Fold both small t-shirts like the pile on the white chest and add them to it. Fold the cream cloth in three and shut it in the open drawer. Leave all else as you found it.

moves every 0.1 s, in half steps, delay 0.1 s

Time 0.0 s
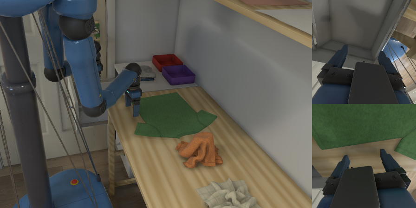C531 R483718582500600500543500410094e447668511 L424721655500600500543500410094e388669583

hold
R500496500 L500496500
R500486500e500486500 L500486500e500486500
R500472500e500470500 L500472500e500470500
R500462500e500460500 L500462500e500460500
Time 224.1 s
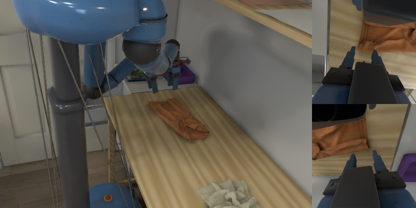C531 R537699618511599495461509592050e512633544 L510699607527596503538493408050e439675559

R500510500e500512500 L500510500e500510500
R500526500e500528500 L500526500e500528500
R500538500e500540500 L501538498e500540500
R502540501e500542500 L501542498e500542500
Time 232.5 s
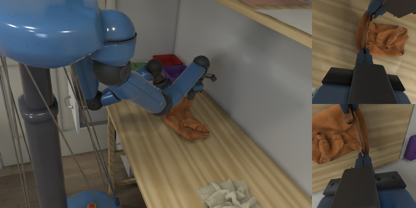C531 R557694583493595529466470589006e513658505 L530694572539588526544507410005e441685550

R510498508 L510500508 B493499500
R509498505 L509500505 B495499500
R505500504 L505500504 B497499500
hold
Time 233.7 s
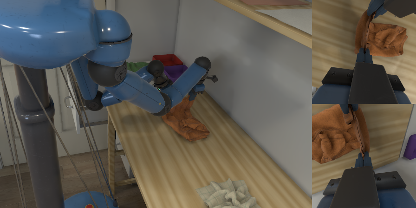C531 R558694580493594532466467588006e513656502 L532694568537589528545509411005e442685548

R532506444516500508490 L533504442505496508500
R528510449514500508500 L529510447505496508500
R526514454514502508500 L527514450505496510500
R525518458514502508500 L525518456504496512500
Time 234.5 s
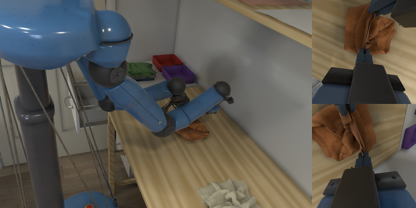C531 R570700559483583554473444578005e516667483 L544701546520591537548524415005e459679540

R512530481514502508500 L512530479503496514500
R510530485514502508500 L508532484503496516500
R506532489512500507500 L505532487503498516500
R503532493513500505500 L503530493501498515500
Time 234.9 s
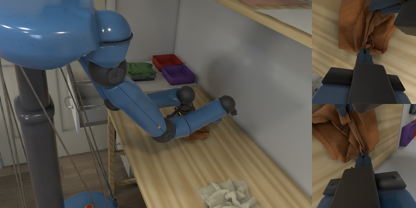C531 R572708555479575562477434572005e516669478 L547708542508591540547532418005e466675537

R502528494511502504500 L501528496501498515500
R501516498507502503500 L501516498501498509500
hold
hold
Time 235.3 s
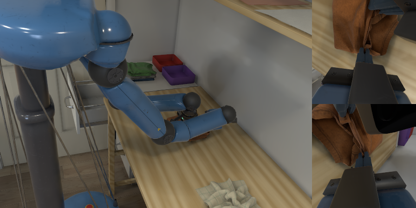C531 R573713554478570568479429567005e516670475 L547713541500591541545537419005e470672535

hold
R500500500 L500500500
hold
R500500500500500500512 L500500500500500500512
R499498502 L499498502
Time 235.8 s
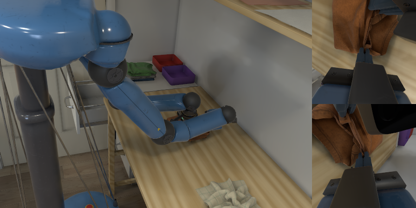C531 R573713554478570567479429567005e516670475 L547713541500591541545536418005e470672535

R499494504500500500523 L497498503500500500523
R498492506 L495498507
R498494506 L495496507
R498494506 L495496507
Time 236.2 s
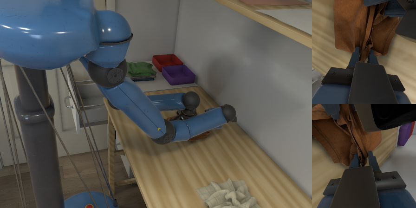C531 R573712555478571567479429567028e516670476 L547713542500591540545536418028e470673536

R499494504 L496498505
R499496502 L499498504
R500498500 L500498500
R504496489498500499500 L506496489503502499500
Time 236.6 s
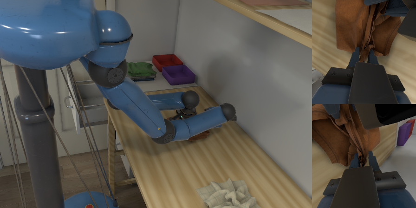C531 R572711555478571567479429567028e516670476 L546712543500591541545536418028e469673536

R511490476496500499504 L513492477504504495504
R515482465493500497500 L517480468502504488500
R516474463489500496508 L517472466503506482508
R513468473484500492500 L514468473502508477500
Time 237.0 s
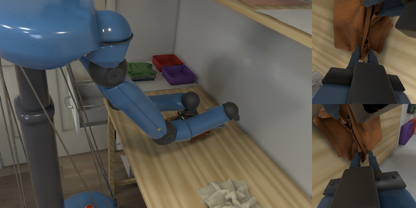C531 R575708550479574564478433570028e517670475 L549709538507590542545535418028e470673534

R505466487480500490512 L507466488499508474506
R495470507476498489500 L493470506496508477500
R487476523473496487504 L483474521492506482503
R478480535471494487500 L479480533491504484500
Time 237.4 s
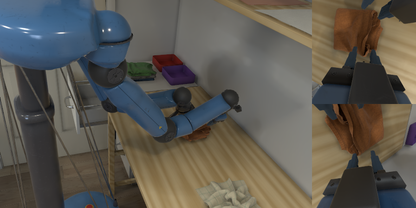C531 R575701548485585551473447580044e517668477 L549702536525588540545525415044e463676534

R477484538473494487500 L476484536492504486500
R486490527484498492500 L483490523495504492500
R495494509494500498500
hold
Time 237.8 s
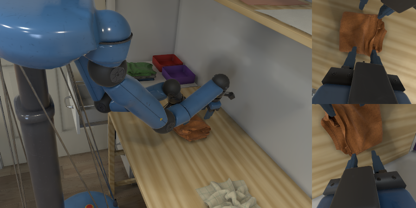C531 R572698555490593536467463587044e517665486 L545699542534588534544517412044e455681539

hold
L500500500
L499500502
R499500502
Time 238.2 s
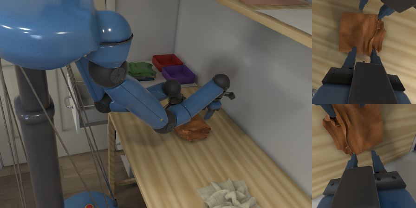C531 R572698554490593536467462587044e517665486 L546699542534588534545517412044e455681539

R499500502 L499500502
hold
hold
R489494517488498493504 L487492517496502494504
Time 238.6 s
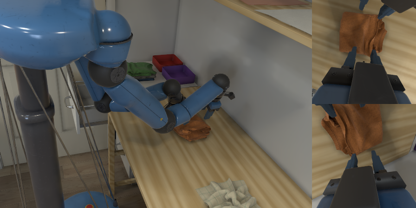C531 R572698555490593536467462587044e517665486 L545700542534588534545517412044e455681539

R478488536476496489507 L476488536492504488507
R471488547475496488500 L472490545490506488500
R471496547476496491509 L472496545489506489500
R474504546478496491500 L475502542490506492500
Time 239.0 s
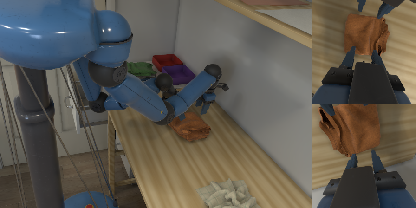C531 R567697563496598521463479590050e516661494 L541698550541587527542508410051e447683543

R477508545479496492500 L478506541489504494504
R475510544481496495500 L480508542489504494500
R475510544481496495504 L479510543489506496500
R474512546481496493500 L479510545489506496500
